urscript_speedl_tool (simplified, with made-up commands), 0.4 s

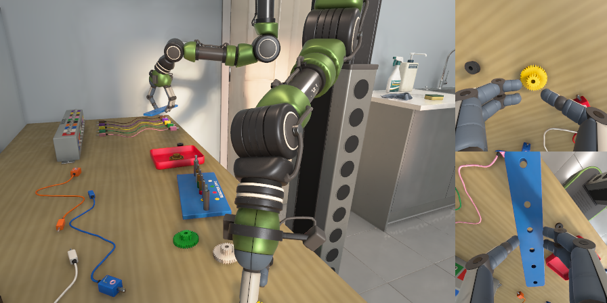R -263 229 1166, 2 100 0, 96 -2 -28, 33, tips 0 -26 145, 12 25 146, -12 25 146. L 43 332 321, 1 100 9, -21 9 -97, 27, tips 0 22 129, 12 -22 131, -12 -21 131. Base. Camera 374, 1 33 94, 100 -2 0

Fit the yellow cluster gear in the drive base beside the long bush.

right: speedl(in_tool([0.000, 0.000, 0.000, 0.00, 0.00, 0.00]), a=5)
right: rq_move(218)
right: set_thumb([0.000, 0.000, 0.000])
right: set_index([0.000, 0.000, 0.000])
right: set_middle([0.000, 0.000, 0.000])
left: speedl(in_tool([0.008, 0.012, 0.062, 0.00, 0.00, 0.00]), a=5)
left: rq_move(201)
left: set_thumb([0.000, 0.000, 0.000])
left: set_index([0.000, 0.000, 0.000])
left: set_middle([0.000, 0.000, 0.000])
set_base([0.000, 0.000, 0.000])
